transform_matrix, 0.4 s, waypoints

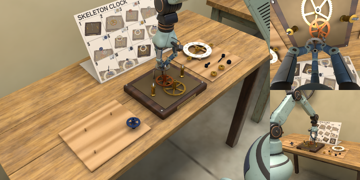R 473 -191 108, 2 3 -100, 83 55 4, 8, tips 0 -13 146, 10 6 147, -10 6 147. Base. Camera 60 620 758, 42 -62 -66, -84 -54 -3
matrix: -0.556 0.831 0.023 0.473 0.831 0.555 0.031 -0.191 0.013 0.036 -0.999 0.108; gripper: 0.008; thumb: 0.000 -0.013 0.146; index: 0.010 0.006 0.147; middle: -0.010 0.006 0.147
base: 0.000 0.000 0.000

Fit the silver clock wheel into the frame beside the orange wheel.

matrix: -0.556 0.831 0.023 0.472 0.831 0.555 0.031 -0.191 0.013 0.036 -0.999 0.097; gripper: 0.000; thumb: 0.000 -0.003 0.141; index: -0.003 -0.002 0.139; middle: 0.002 -0.001 0.140
